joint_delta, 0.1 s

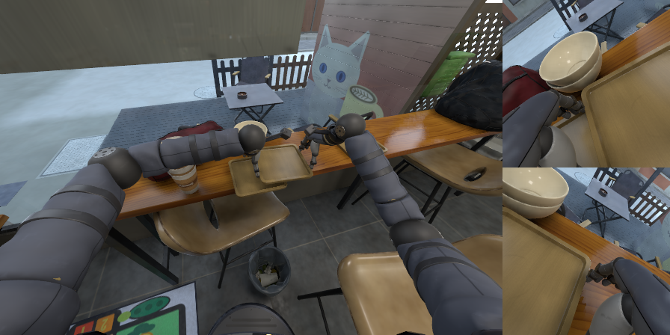R joints 47 31 -26 93 42 -85 21, 633 -218 1055, -2 12 -99, 99 14 -1, 94, tips 15 -8 122, 20 96 126, 4 106 125, -13 107 121, -28 103 103. L joints 81 16 -85 92 44 -87 93, 596 -13 1053, 4 -12 -99, -97 -25 0, 96, tips 10 11 122, 20 -101 125, 4 -107 125, -13 -106 122, -28 -104 102. Torso joints 780. Base. Head 0 45. Camera 132 -1 1494, 71 0 -71, 0 -100 0

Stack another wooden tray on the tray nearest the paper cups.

R500465475531488487528499t505500500i507498501m500500500r500500500l500501500 L494563510575507486509489t509497501i506504501m500500500r500500500l501501500 B500500500
